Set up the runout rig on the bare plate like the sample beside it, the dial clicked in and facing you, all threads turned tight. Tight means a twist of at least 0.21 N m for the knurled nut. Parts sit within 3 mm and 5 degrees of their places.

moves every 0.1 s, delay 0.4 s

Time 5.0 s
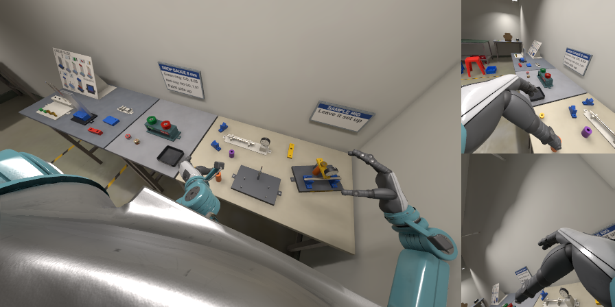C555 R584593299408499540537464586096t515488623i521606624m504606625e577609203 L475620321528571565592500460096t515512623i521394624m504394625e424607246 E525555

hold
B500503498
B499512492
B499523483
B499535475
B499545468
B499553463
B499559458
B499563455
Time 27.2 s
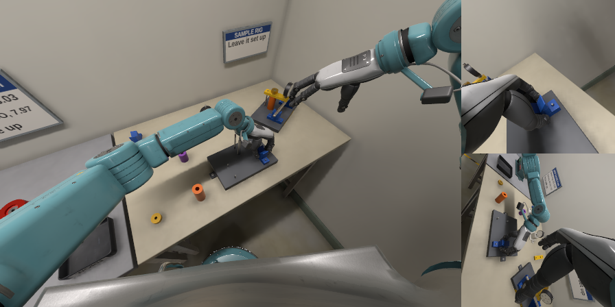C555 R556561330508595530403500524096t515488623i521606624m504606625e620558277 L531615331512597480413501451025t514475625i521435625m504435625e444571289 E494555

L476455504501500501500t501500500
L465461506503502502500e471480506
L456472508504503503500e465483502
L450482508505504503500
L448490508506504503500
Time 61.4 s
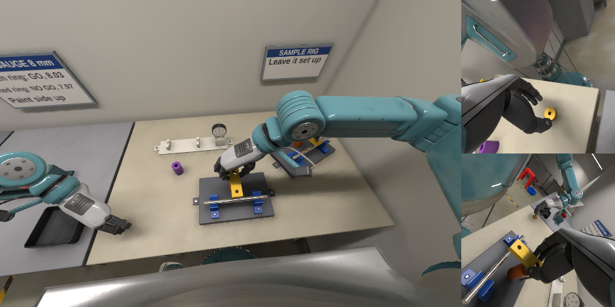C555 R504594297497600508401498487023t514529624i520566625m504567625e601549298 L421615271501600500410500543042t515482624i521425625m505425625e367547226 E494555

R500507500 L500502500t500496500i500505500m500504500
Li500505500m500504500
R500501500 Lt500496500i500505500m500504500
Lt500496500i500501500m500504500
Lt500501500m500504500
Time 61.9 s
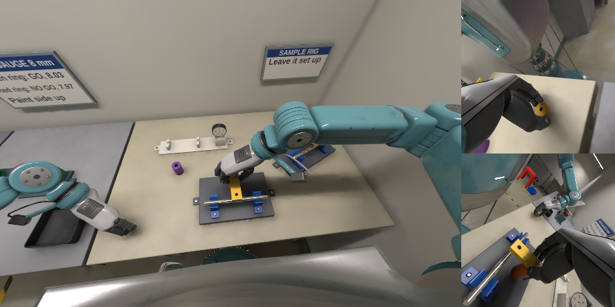C555 R504599297497600508401498487023t514529624i520566626m504567625e601552297 L421622271500600500409500542032t515476624i521430625m505429625e368550227 E494555

Lm500504501
Lt501493498i500506498m500501499
Lt501484496i500510497m500502498
Lt501487497i500507498m500500498
Lt501487497i499508498m500503499
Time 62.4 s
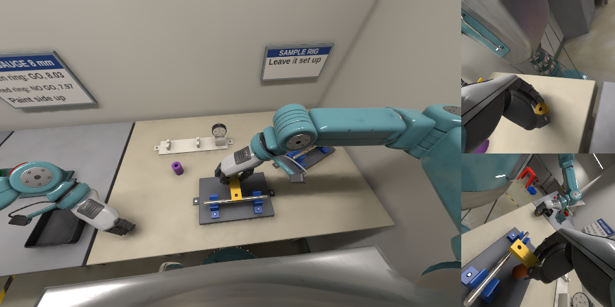C555 R504600297497600508401498487023t514529624i520566626m504567625e601553297 L421622271500600500409500542025t515474625i521434626m505435625e368551227 E494555

Li499509498
Lt501487497
hold
Rt501513497i500491497m500495499 L500499500t502486496i499510497m500504498
R500501500t500504499i500497499m500498500 L501493500
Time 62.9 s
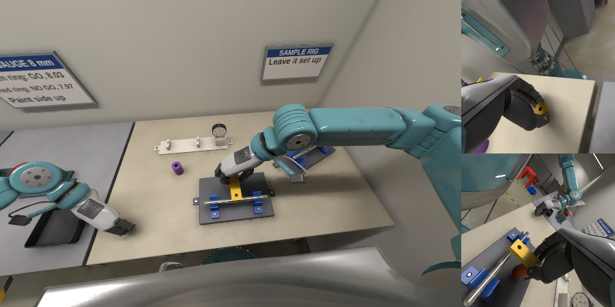C555 R504600297497600508401498487023t514529624i520566626m504567625e601553297 L421622271500600500409500542022t515472624i522436625m505435625e368551227 E494555

R500502500t500499500i500501500m500501500 L504485502
Rt500499500i500501500m500501500 L516477506500497500500t501485496i500511497
R500501500t500499500i500502500m500502500 L529472510500494500500t501484496m500504499
R500499500t500498500i500502500m500502500 L540474514500492500500t501483495i499513496m500505498
R500497501t500494500i500505500m500506500 L546479516500491500500
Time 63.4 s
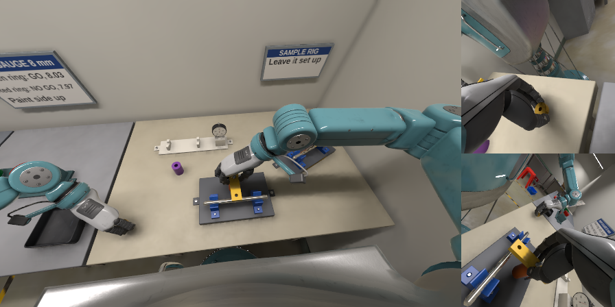C555 R504600297497600508401498487024t514528624i520567625m504567625e601553297 L421621271500600500409500542022t515472624i521436625m504435625e368550227 E494555

R499492503t501493500i500505500 L549482516500491500500t502483495
R498486509t501498500i500501500m500501500 L549483516500490499500
R495482522498499500500t501495500i500504500m500504500 L549483516500490499500e519521538
R491481536496499499500t500490500i501509500m500509500 L549484516500490500500e523518542
R488485546495500499500t500486500i501514500m500514500 L549484517500491500500
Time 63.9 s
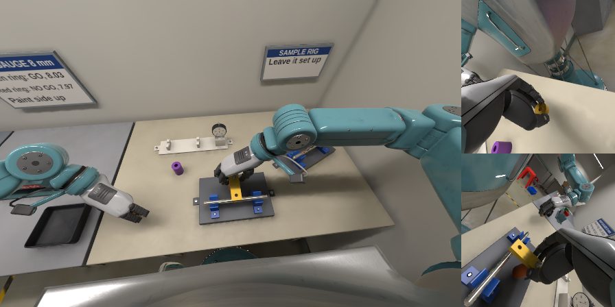C555 R504600297497600508401498487031t514525624i520571625m504571625e601553297 L437609276500600500405500533021t514472624i521436625m504435625e370556234 E494555

R488489550495500499500t500489500 L549483517500491499500
R488492550495499499500e472495513 L549483516500490499500
R488492550495499499500e468494513 L549483516500490499500
R487493551495500499500e463495513 L548484516500490500500
R487493551495500499500e457494512 L548484516500491500500
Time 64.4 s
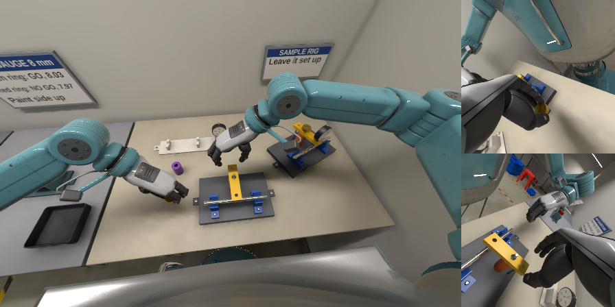C555 R501592311498600503401499486055t515512625i521582626m504582626e595548301 L463600285499600500401499516021t515472624i521436625m504435624e381567255 E494555

R489495548496500499500 L546485515500491499500
R490497544497500499500 L542487514501492499500
R493502533498500499500 L531495510501494499500
R496507519499501499500 L518503506500496499500
R499508509 L509506503
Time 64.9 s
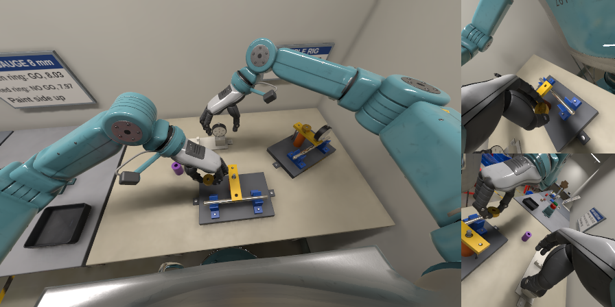C555 R494588337500600492401499484066t515506625i521587625m504587625e576545308 L489591294499600500400499499021t515472624i521436625m504435624e402570277 E494555

R499506504 L505504502
R500503502 L502502501
hold
hold
hold
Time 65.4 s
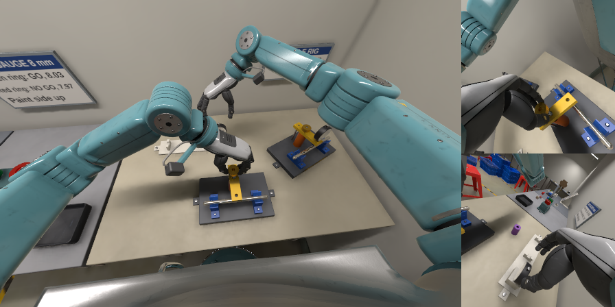C555 R491589351501599487401499484066t515506625i521587625m504587625e559544310 L503589299500600500401500489021t515472624i521436625m504435624e415569284 E494555

L500501500499500499500
L499502500498500499500
L499502500497500498500
L499502500497500498500
L499504500498500499500
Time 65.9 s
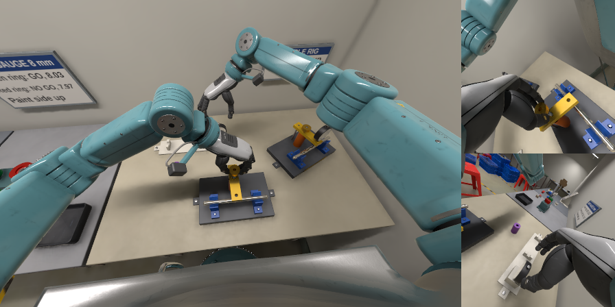C555 R491590351501599488401499485066t515506625i521587625m504587625e558544310 L504590299501600500401501489021t515472624i521436625m504435624e415570284 E494555

L500507500
L500509500
L500509500
L500508500
L500507500500501500500
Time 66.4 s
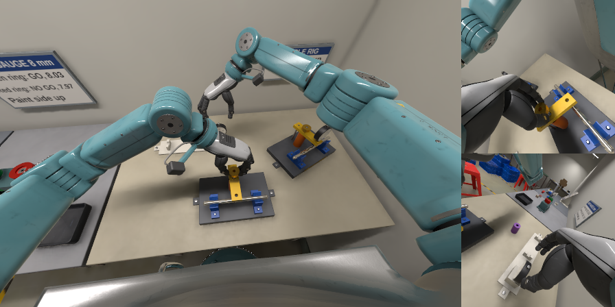C555 R491590351501599488401499485066t515506625i521587625m504587625e558544310 L504592299503600495401503489021t515472624i521436625m504435624e414571283 E494555

L500504500500508500500
L500502500500516500500
L500502500500520500500
L500502500500520500500
L500502500500520501500
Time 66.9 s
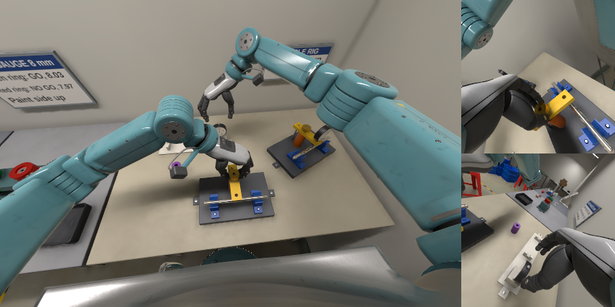C555 R491590352501599488401499485066t515506625i521587625m504587625e558545310 L504596299503600495400503491021t515472624i521436625m504435624e414573282 E494555

L500502500499521501500
L500502500499521500500
L500502500500519500500t500487497i500510497m500503499
L500501499504511500500t500496499i500503499m500501500
L501499499506501500500t500501500i500499500m500499500
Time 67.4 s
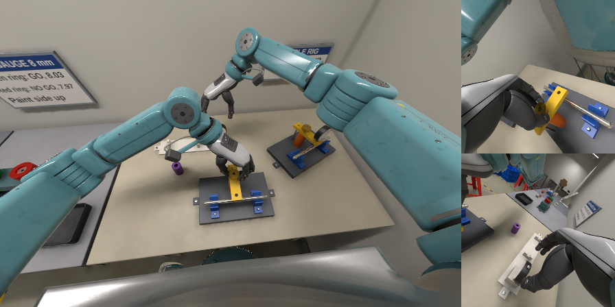C555 R491590351501599488401499485066t515506625i521587625m504587625e558544310 L504596299501600495403502525021t515472624i521436625m504436624e418571285 E494555

L504499497504496500500t500501500i500499500m500499500
L508499498502496500500t500501500i500498500m500498500
L513500505500496500500m500499500
L513500514500495500500t500496499
L499500520500495500500t499493499
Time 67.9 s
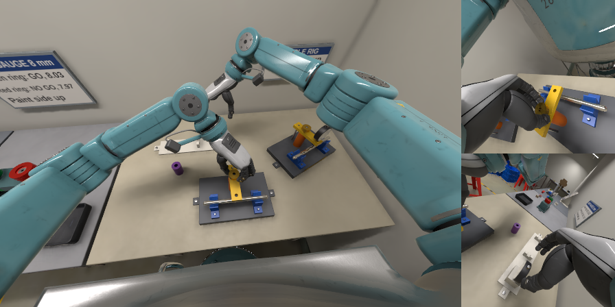C555 R491590351501599488401499485066t515506625i521587625m504587625e558544310 L504595299500600499410500543025t515474624i521435625m504435624e421569287 E494555

L484500519500496500500t499492499
R499500500 L481500499500495500500t500497500i500499500
L488500477500495499500t500499500m500499500
L489500465500496500500t500501501m500499501
L487501466500496501500t500501500i501507499
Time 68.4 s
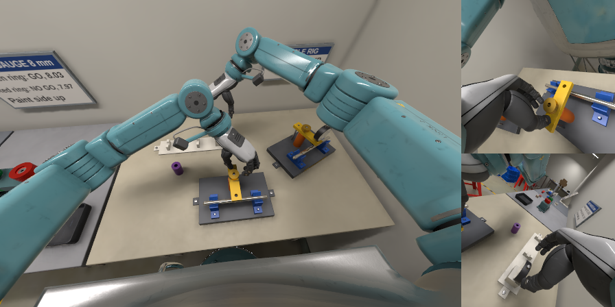C555 R490590351501599488401499485066t515506625i521587625m504587625e558544310 L505595304500600500406500535026t515475624i521433625m504434624e423569288 E494555

L503501479499496501500m501505499
L522501496499495500500i500501500m501508498
L522500510500495500500m500503499
L509500519500496500500m501500500
L504499524500496500500m500499500
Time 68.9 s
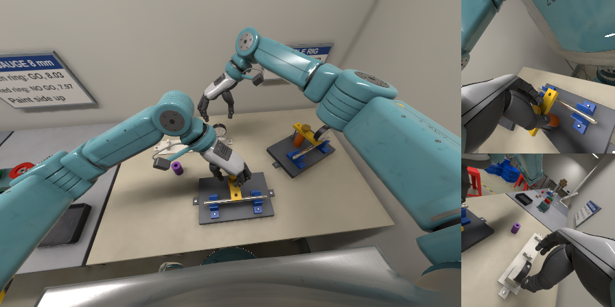C555 R490589352501599488401499485066t515506625i521587625m504587625e558544310 L500595293500600501404500527028t515474624i521432625m504429626e414571283 E494555

L505500526501495499500t493499500
L495500524501495499500t491494499
L481500516500496500500t493491499
L481500495500496500500t499496500
L493500475500495500500t501500500m500499500
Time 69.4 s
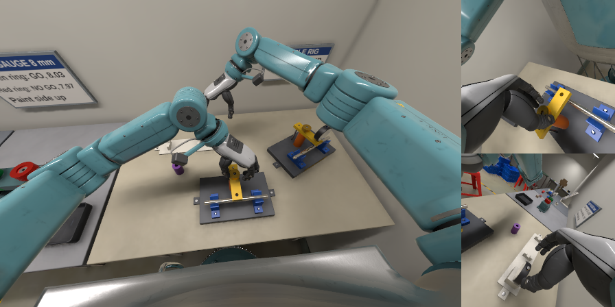C555 R491589352501599488401500485066t515506625i521587625m504587625e559545310 L507595300499600500402500518033t521481625i521432626m504433625e420571286 E494555

L497501463500495500500t502501500
L495501463500496501500
L507501480499496501500t501501500i501505499m501504499
L522501500499496500500i500501500m501507499
L519500514500496500500m500502500
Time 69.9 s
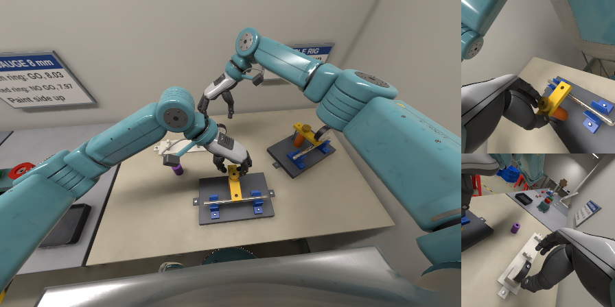C555 R490590351501599488401499485066t515506625i521587625m504587625e558544310 L502595299500600500400500509029t514473624i520427626m504432625e415571283 E494555

L505500521500495500500
L499499525500495499500
L500500527501495499500t494498500
L490500522501496500500t491493499
L478500511500496500500t494491499
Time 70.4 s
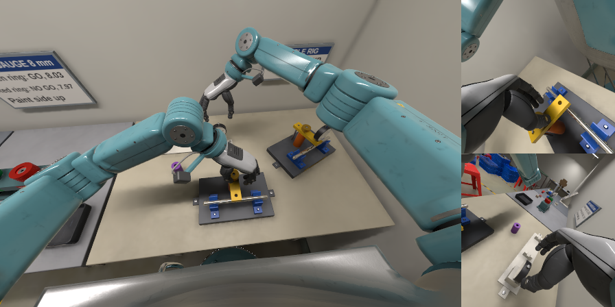C555 R490590352501599488401499485066t515506625i521587625m504587625e558544310 L507596296499600500400499501028t519475625i521433626m504433625e417573283 E494555

L483500491500495500500t499497499
L498500474500495500500t501500500
L505501463500496500500t502501500
L503501463500496500500i501507498e496505495
L511501481499496500500i501505499
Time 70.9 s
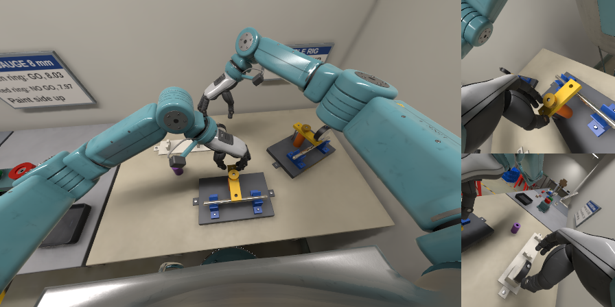C555 R490590352501599488401499485066t515506625i521587625m504587625e558544310 L501596305500600500400500492026t513473624i521433626m504433625e415572283 E494555

L521501505499496500500i500501500m501506498
L516500518500496500500i500499500
L501500521500495500500i500499500m500501500
L494500524500495500500m500499500
L494500527501495500500
